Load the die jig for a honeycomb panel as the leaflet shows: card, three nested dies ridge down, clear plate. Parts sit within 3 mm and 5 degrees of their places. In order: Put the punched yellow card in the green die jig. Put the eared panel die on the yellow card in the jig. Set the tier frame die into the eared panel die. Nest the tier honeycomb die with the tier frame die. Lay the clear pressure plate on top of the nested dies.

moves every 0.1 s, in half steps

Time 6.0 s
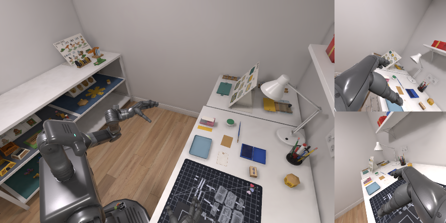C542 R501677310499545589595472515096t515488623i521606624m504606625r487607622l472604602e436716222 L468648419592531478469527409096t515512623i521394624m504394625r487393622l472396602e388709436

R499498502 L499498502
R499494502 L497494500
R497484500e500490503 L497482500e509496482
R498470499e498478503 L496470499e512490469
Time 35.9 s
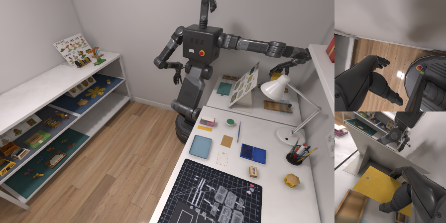C542 R706675538488599490414495551081t516500624i524596625m507595625r490540565l479539559e666610515 L518761668516585449539447424096t515512623i521394624m504394625r487393622l472396602e469672624

R450422536501508502500
R440428533
R436434532501504502500
R430440531502504501500
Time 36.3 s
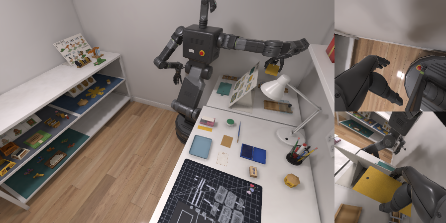C542 R693660544488599491416495555081t516500624i524596625m507595625r490540565l479539559e656604507 L518761668516585449539447424096t515512623i521394624m504394625r487393622l472396602e469672624

R424444533502504501500e442470468
R420450532502504499500e441466473
R416460533502504499500e439474473
R412474536504504501500e439484475
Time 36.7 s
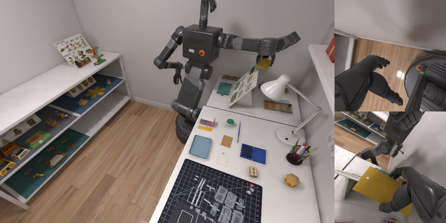C542 R676651550489599492418495557081t516500624i524596625m507595625r490540565l479539559e644599501 L518761668516585449539447424096t515512623i521394624m504394625r487393622l472396602e469672624

R413488538e445488480
R416512541e452494482
R420532542502500501500e463498487
R431550544e477500492
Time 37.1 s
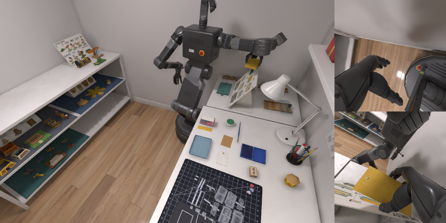C542 R658655558489599493418494557081t516500624i524596625m507595625r490540565l479539559e635597498 L518761668516585449539447424096t515512623i521394624m504394625r487393622l472396602e469672624

R441564543e490502494
R451572540502500501500e509506504
R457576539502498501500e520508505
R460580538e532510510
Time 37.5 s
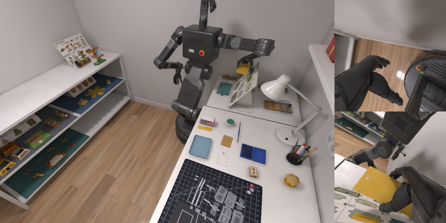C542 R648671566488599494418493556081t516500624i524596625m507595625r490540565l479539559e638598499 L518761668516585449539447424096t515512623i521394624m504394625r487393622l472396602e469672624

R462580537500498500500e543512515
R464582537500496500500e556516522
R467582538500496500500e564522528
R467582538498496499500e570528537
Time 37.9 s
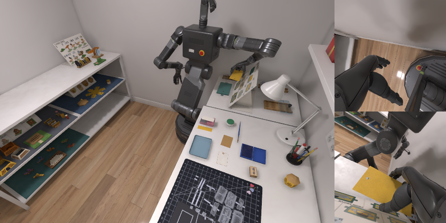C542 R640689574487599493416494554081t516500624i524596625m507595625r490540565l479539559e651602504 L518761668516585449539447424096t515512623i521394624m504394625r487393622l472396602e469672624

R465578540497494497500
R461576541497492497500
R458574543497492497500
R456574545497490495500
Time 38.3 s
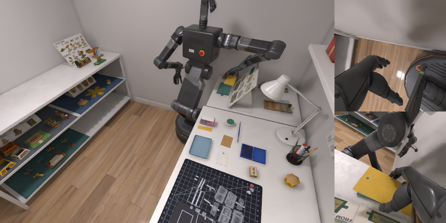C542 R632706582490599489413497549081t516500624i524596625m507595625r490540565l479539559e668612516 L518761668516585449539447424096t515512623i521394624m504394625r487393622l472396602e469672624

R458574544497490495500
R466570534497492495500
R474566526497492497500
R485552514
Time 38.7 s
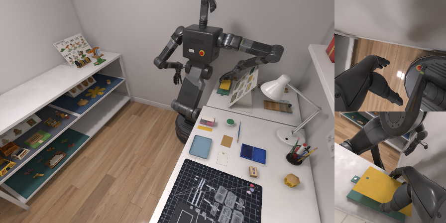C542 R625721588494599485410501543081t516500624i524596625m507595625r490540565l479539559e680626533 L518761668516585449539447424096t515512623i521394624m504394625r487393622l472396602e469672624

R494538508
R501518502
hold
hold
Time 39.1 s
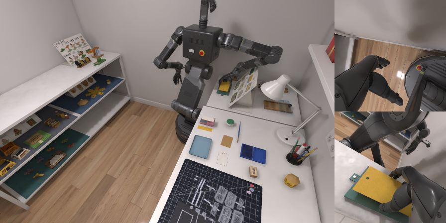C542 R625724588494599486410501544081t516500624i524596625m507595625r490540565l479539559e681629536 L518761668516585449539447424096t515512623i521394624m504394625r487393622l472396602e469672624

R501500502
hold
R502500506498500499500
R504502507496500499500
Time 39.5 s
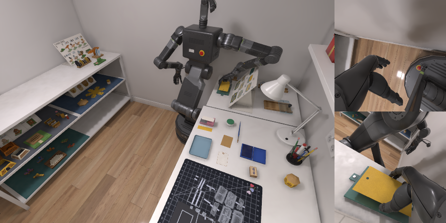C542 R625725589494599485410502544081t516500624i524596625m507595625r490540565l479539559e681629536 L518761668516585449539447424096t515512623i521394624m504394625r487393622l472396602e469672624

R503508505
R501514504
R499514502e506504513
R501510502
